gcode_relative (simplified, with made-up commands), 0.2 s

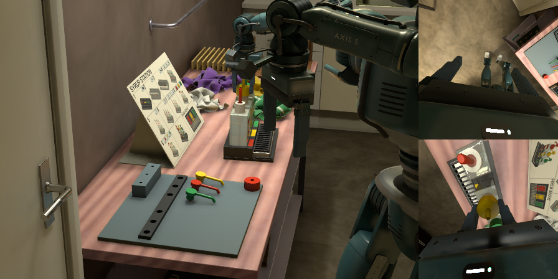R 133 -737 193, 0 0 -100, 83 -56 0, 42. L 436 202 438, 0 0 -100, 0 -100 0, 110. Base. Camera 909 1178 884, -30 -87 -39, -95 33 0

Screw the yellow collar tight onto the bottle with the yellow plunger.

T1 G91 G1 X-0.1 Y0.0 Z-6.4 A0.0 B0.0 C0.0 S32.5
